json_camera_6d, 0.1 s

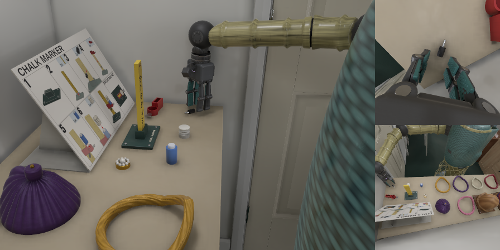R 37 -76 1178, -4 89 45, -56 -39 73, 44. Camera 518, 1 -88 -47
{"arm": {"position": [0.037, -0.076, 1.178], "rotation": [-0.828, 0.220, -0.516, -0.560, -0.390, 0.731], "gripper": 0.044}}

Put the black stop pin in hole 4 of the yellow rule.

{"arm": {"position": [0.037, -0.071, 1.181], "rotation": [-0.836, 0.215, -0.506, -0.548, -0.394, 0.738], "gripper": 0.044}}
